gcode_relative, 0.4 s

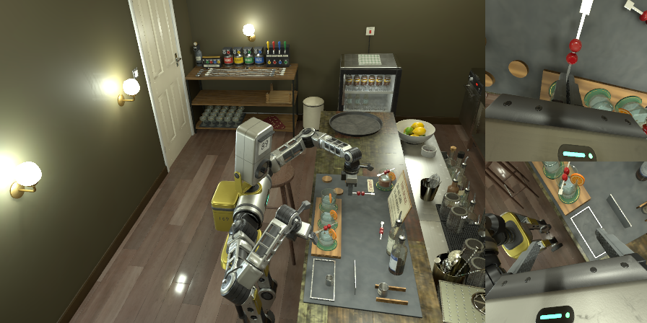R 276 -232 221, 18 47 -87, 93 -36 0, 110. L 473 203 113, 1 0 -100, 1 -100 0, 3. Base. Camera 361 -1300 1249, -22 82 -54, 98 20 -8

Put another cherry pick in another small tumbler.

T2 G91 G1 X-83.7 Y-10.2 Z38.6 A0.0 B0.0 C5.9 S4.0
